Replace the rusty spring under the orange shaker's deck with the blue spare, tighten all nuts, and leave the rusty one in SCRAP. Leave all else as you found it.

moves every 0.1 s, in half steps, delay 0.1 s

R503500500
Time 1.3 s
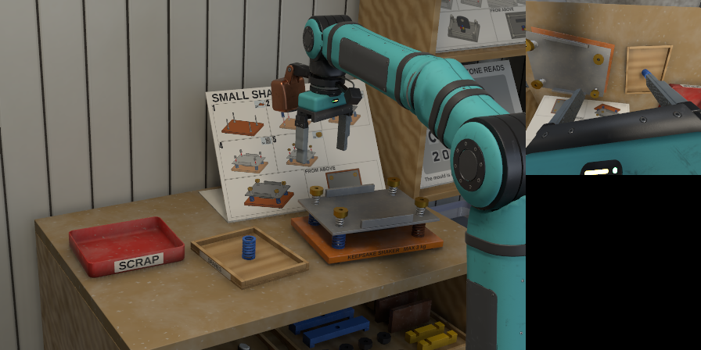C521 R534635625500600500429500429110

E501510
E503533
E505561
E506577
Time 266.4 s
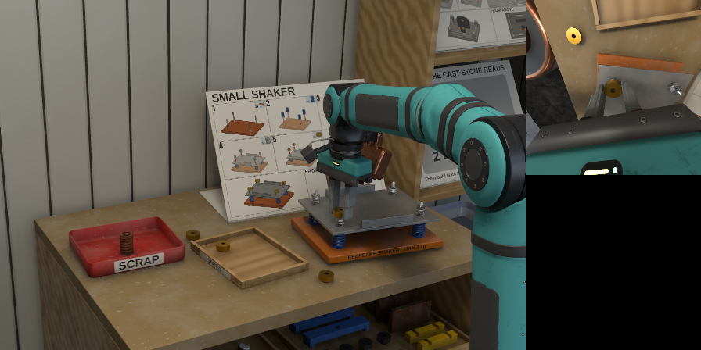C521 R545667626500600500442500582029

R502500501500602500500
R502500501500596500500
R502500500500572500500
hold
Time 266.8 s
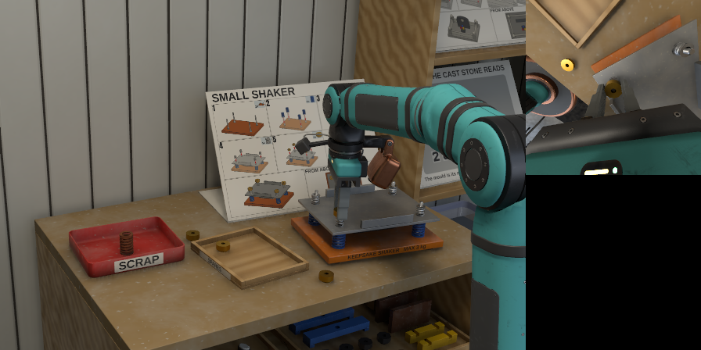C521 R545667626500600500498500600027

hold
hold
hold
R504500499500504500515
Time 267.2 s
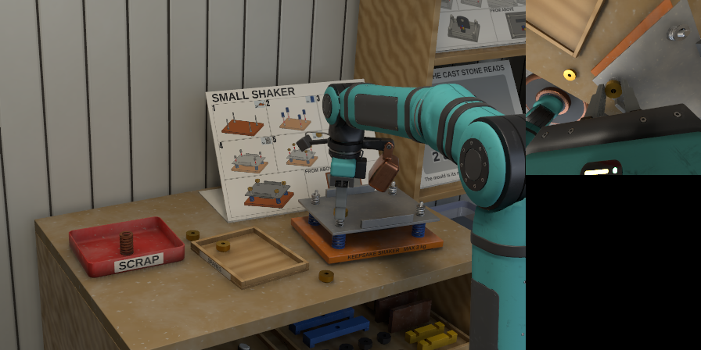C521 R545667626500600500514500599028

hold
hold
hold
R502492500
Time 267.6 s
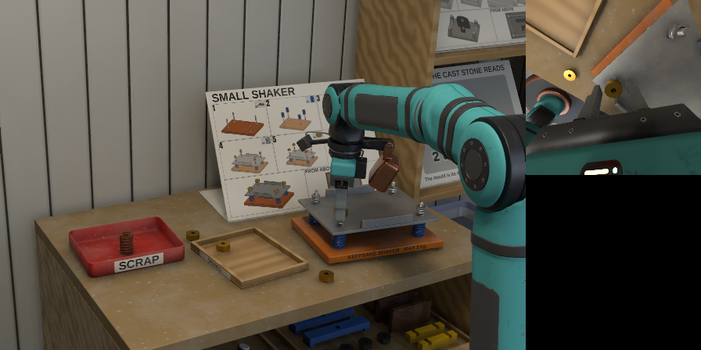C521 R545667626500600500515500599043

R502476500500498502500
R498458498500482502500
R487450496500450500500
R477452491500416500500
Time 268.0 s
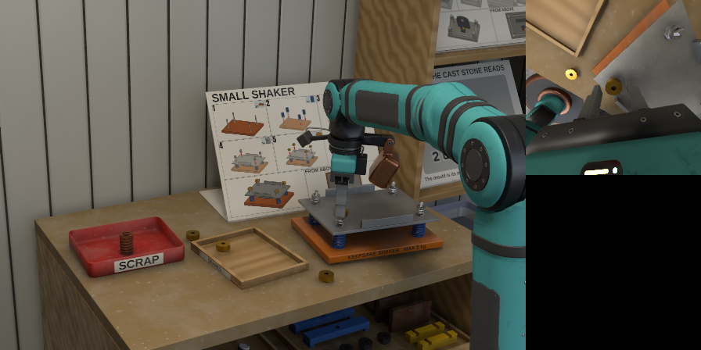C521 R545664626500600500513500599043

R465460488500386500500
R461466485500370500500
R461472484500362500500
R466490475500360500500
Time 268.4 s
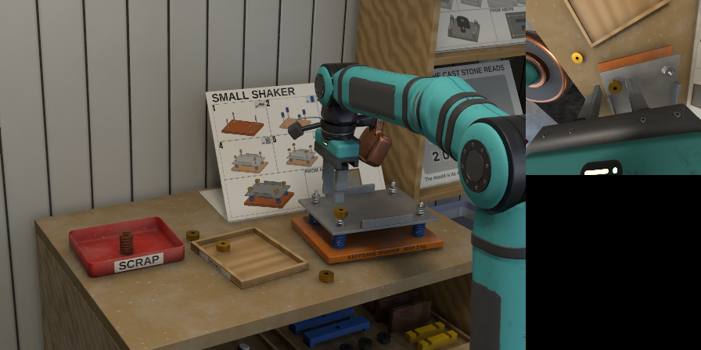C521 R540656624500600500457500590043

R477524457499358502500
R494562434498360501500
R506600412500360500500
R515618404501364502500
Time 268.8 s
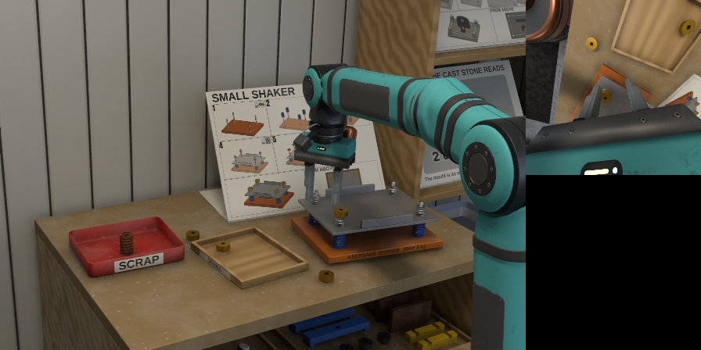C521 R535658618500600500404500529043

R518624404500372502500
R515608423500398502500
R512580449500434500500
R507550477500468500500
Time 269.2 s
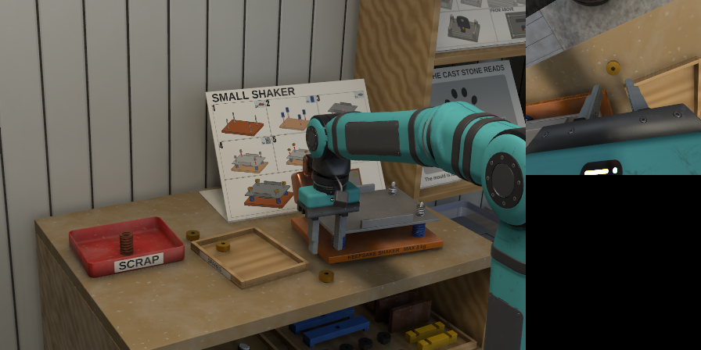C521 R537678602500600500410500455043

R504524493
hold
hold
hold
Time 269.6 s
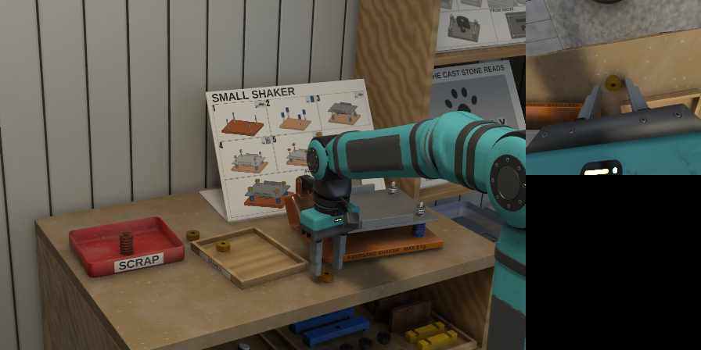C521 R537685599500600500418500443043

R503510499
R504522501
R504528501
R504524501
R503516499
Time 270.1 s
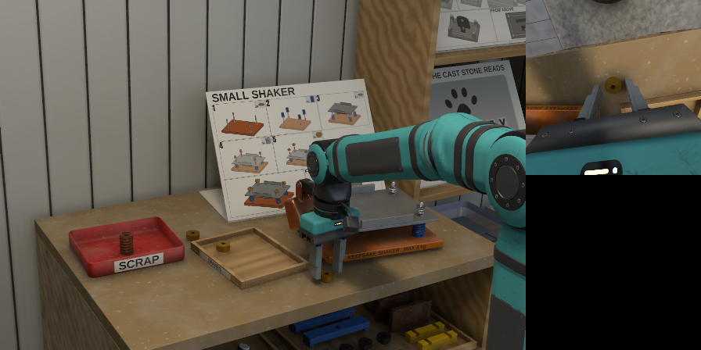C521 R537687599500600500418500443043

R503508499499500502460
R503502499499500502460
R503500499500500500470
hold
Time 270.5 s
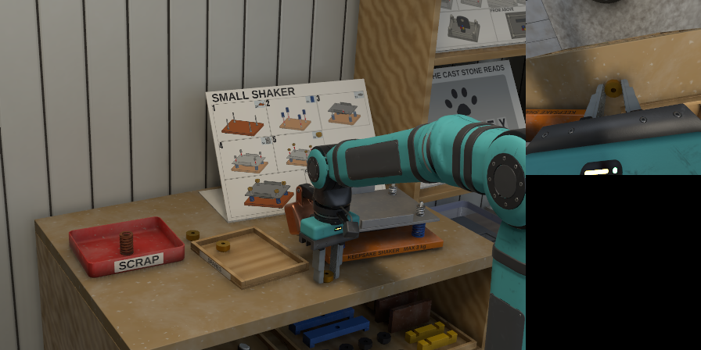C521 R537689599500600500418500443029

hold
hold
R504488501
R508472503499494502500
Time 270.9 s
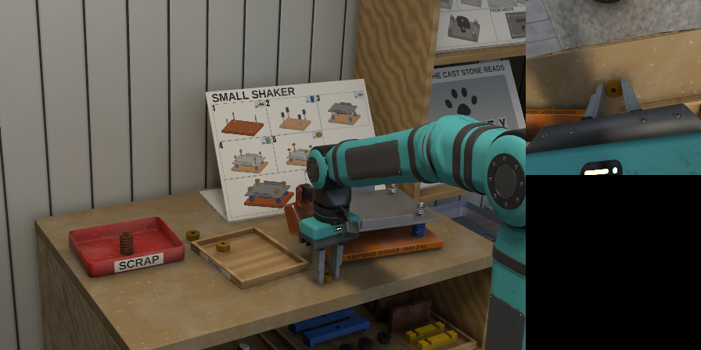C521 R537689599500600500418500443029

R530452513499472502500
R556442524500444500500
R585438536500416500500
R603438545500398500500
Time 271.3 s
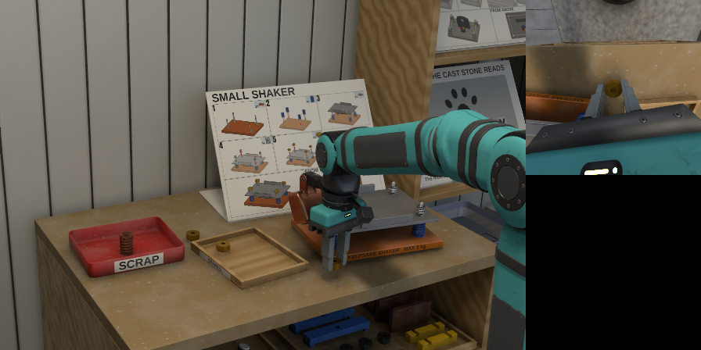C521 R543682602500600500430500429029

R611440547500390500500
R615442549500386500500
R611446555502384499500
R604452565502382500500
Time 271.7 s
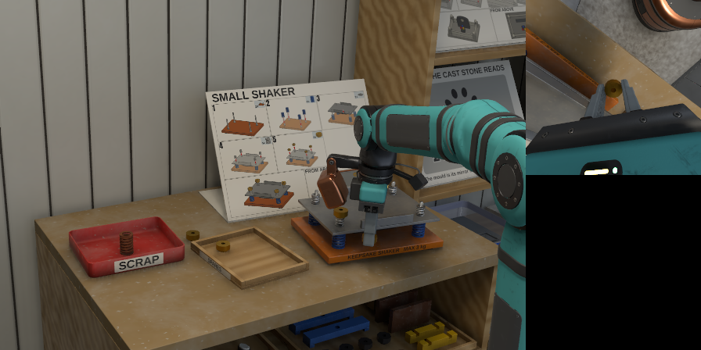C521 R561671610499600500487500401029

R594458580502380498500
R585466592500380498500
R579472602501380498500
R577476608500378500500
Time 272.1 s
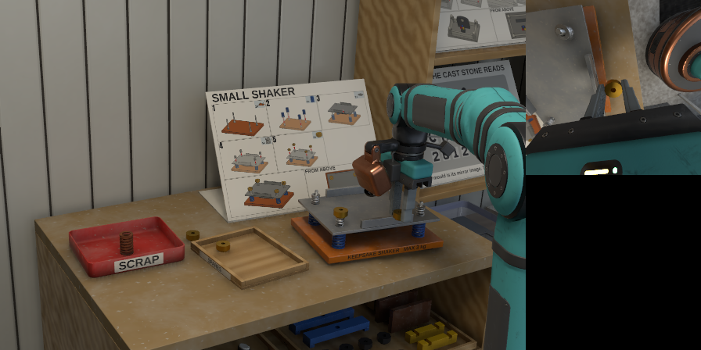C521 R576664623499600500554501416029

R572480603501382498500
R563488591501396499500
R547498568501422497500
R528510540500456500500
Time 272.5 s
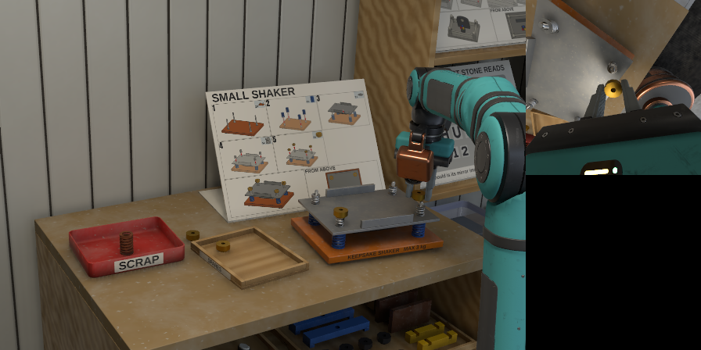C521 R588661640499600500594501467029

R513516517500480500500
hold
hold
hold
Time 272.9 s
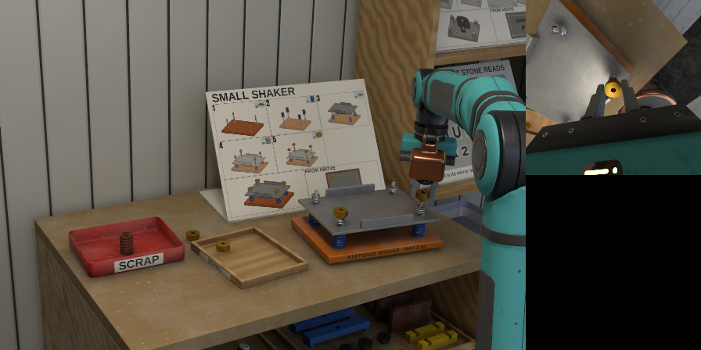C521 R590663643500600500598500480029

R502504500
R502506500
R502510500
R502514500
R504516499
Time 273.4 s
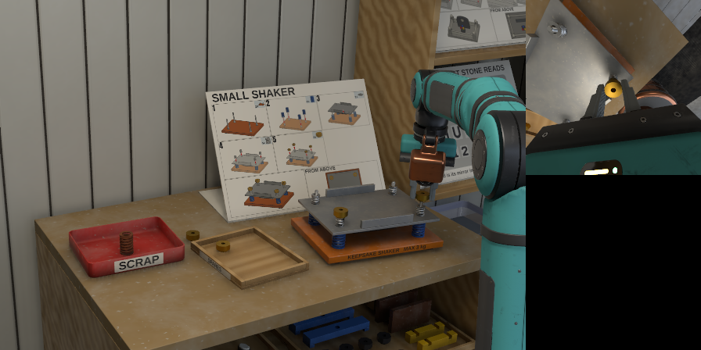C521 R590663643500600500598500480029

R504516499
hold
R502506500
hold
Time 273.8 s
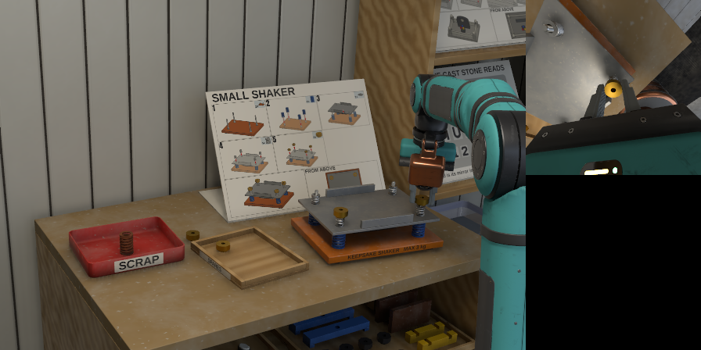C521 R590666643500600500598500480029

hold
R502504500500546500500
R502504500500592500500
R502504500500628500500
R503504501500638500500
R503504501500640500500
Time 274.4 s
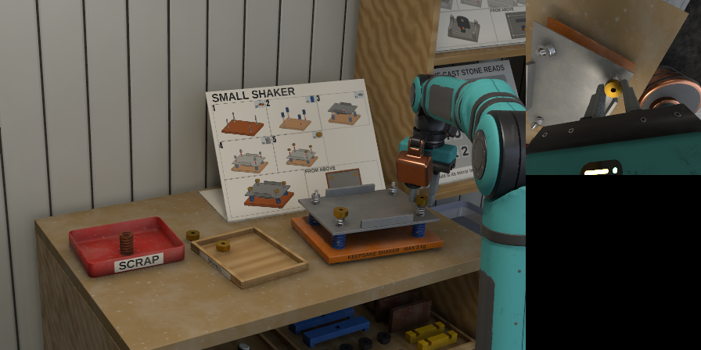C521 R590666643500600500583500444029

R503504500500640500500
R503504499500640500500
R503504499500640500500
R502504500500640500500
